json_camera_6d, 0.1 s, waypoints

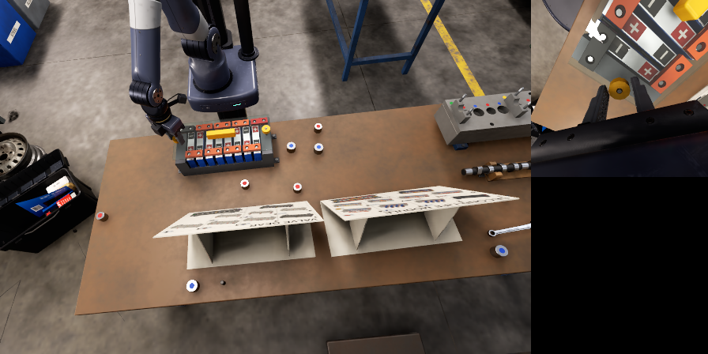R -313 -135 950, 8 44 89, 85 44 -29, 36. Base. Camera 1756, -7 -44 -90
{"arm": {"position": [-0.313, -0.135, 0.950], "rotation": [0.519, -0.784, 0.341, 0.851, 0.438, -0.288], "gripper": 0.036}, "base": [0.000, 0.000, 0.000]}

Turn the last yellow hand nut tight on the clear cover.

{"arm": {"position": [-0.313, -0.136, 0.950], "rotation": [0.678, -0.680, 0.278, 0.731, 0.585, -0.351], "gripper": 0.000}, "base": [0.000, 0.000, 0.000]}
